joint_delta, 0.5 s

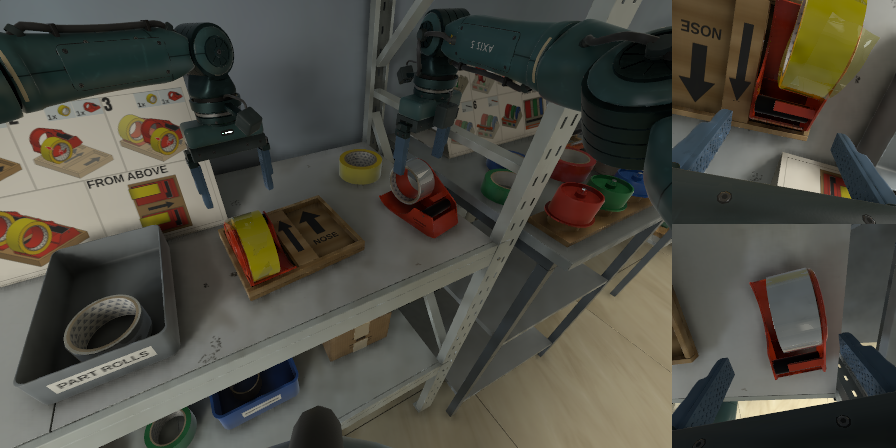R joints 107 10 -125 33 -54 89 -17, 640 -193 128, 0 0 -100, 56 -83 0, 100. L joints 109 21 -109 65 116 -89 69, 557 138 122, -8 -4 -100, -49 87 0, 94. Torso joints 366. Base. Head -3 40. Camera 114 -4 413, 76 -4 -64, -5 -100 0

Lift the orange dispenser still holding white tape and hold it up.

R502582503649463437545500 L499500500501500501500500 B500500500 E500500
